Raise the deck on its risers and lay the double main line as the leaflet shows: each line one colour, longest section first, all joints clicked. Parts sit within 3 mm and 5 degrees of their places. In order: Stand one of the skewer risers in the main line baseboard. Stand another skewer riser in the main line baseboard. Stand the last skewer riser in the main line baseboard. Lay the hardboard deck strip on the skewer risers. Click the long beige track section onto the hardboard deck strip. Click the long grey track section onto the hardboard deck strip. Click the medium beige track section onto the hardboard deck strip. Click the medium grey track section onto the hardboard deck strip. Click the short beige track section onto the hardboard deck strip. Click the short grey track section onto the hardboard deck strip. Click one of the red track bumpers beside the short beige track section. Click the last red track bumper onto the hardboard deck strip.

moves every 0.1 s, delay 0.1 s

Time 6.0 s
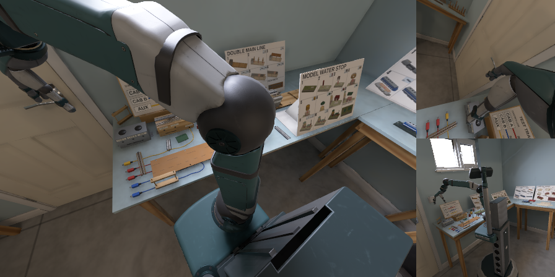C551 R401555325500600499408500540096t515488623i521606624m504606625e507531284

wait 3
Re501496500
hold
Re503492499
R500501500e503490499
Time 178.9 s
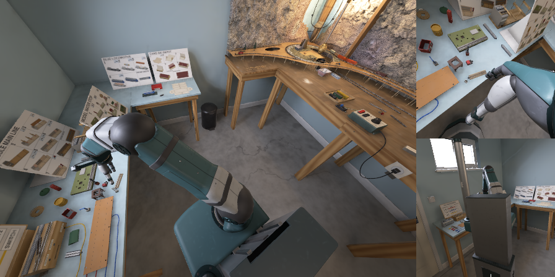C551 R375670323515590459440541569096t515488623i521604625m504607626e457562302

R487502475505482505500
R489502474505483505500
R489503474505483505500
R490504474506482504500
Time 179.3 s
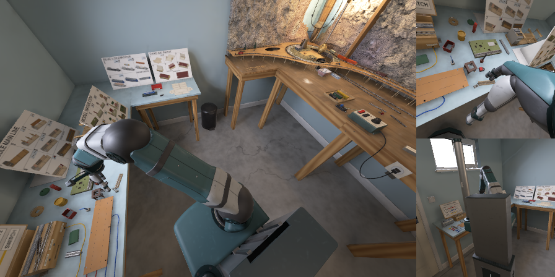C551 R371671315518593469424533556096t515488623i521604625m504607626e456562298

R490504474506482504500
R490504473506483505500
R491504472506483505500
R492505472506483505500
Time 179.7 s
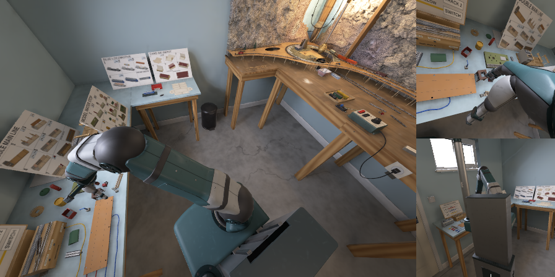C551 R366673303518597485408522533096t515488623i521604625m504607626e453562292

R492506472506483505500
R493507472507483506500
R494508472507483506500
R494509471507483505500
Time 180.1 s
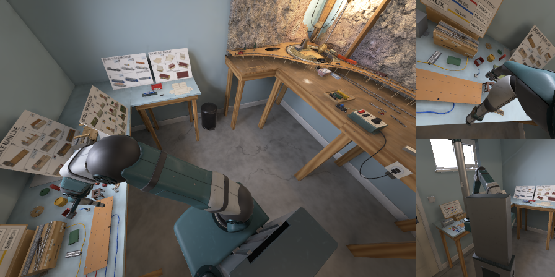C551 R363676293513599497402513514096t515488623i521604625m504607626e452563288

R494511471507483505500
R495513471507483506500
R496515471507484506500
R497518473506486506500
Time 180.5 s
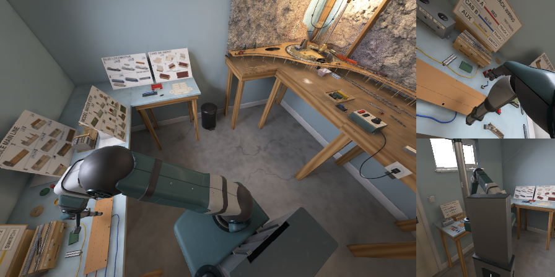C551 R360681280503599512401504487096t515488623i521604625m504607626e449566281

R498521477506487505500
R498523481505490504500
R499523486503493503500
R500520492502496502500
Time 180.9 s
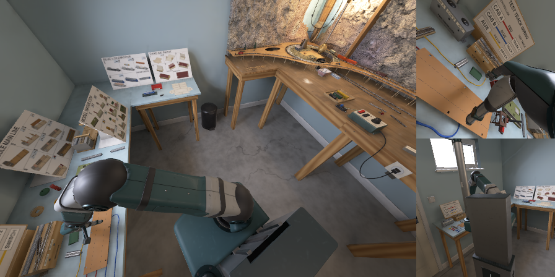C551 R359690273495598518404501473096t515488623i521604625m504607626e447570277

R500515496
R500508498
R500502499500500500500
hold
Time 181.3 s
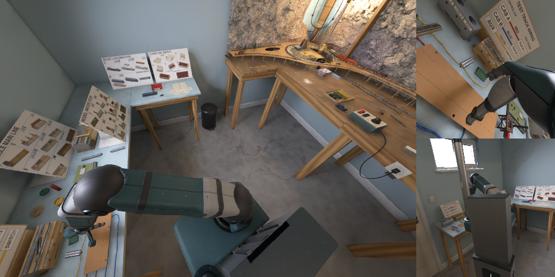C551 R358695272494598519405500470096t515488623i521604625m504607626e444575276

hold
hold
R505505501
R510510501
R511515501
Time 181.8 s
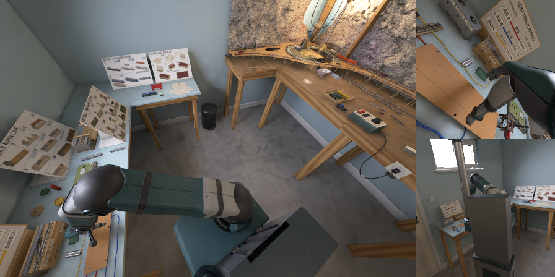C551 R360697272494598519405500470096t515488623i521604625m504607626e444575276

R509519501
R506522501
R503522500
R501518500
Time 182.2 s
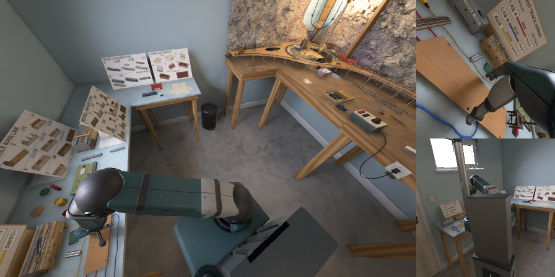C551 R363706272494598519405500470096t515488623i521604625m504607626e441580276

R501514500
R500508500
R500504500
hold
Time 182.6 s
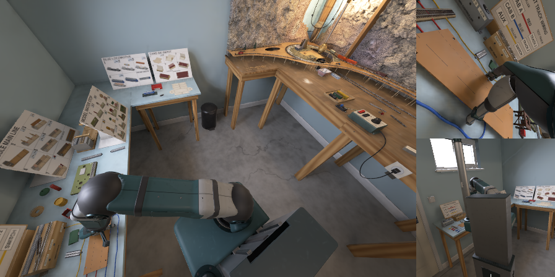C551 R363710272494598519405500470096t515488623i521604625m504607626e440583276

hold
hold
R500500500501499500500t500505502i500495501m500495500
Ri500495501
Ri500497500
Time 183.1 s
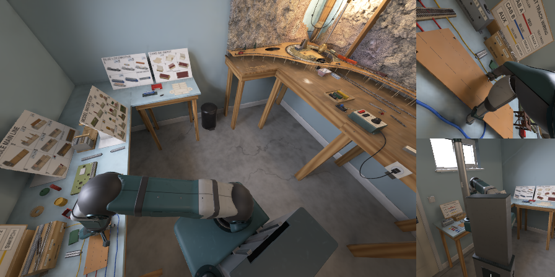C551 R363710272494598520405500469096t515490624i521600626m504604626e440583276

Rt500501500i500505499m500496500
Rm500496500
Rm500496500
Rm500495500
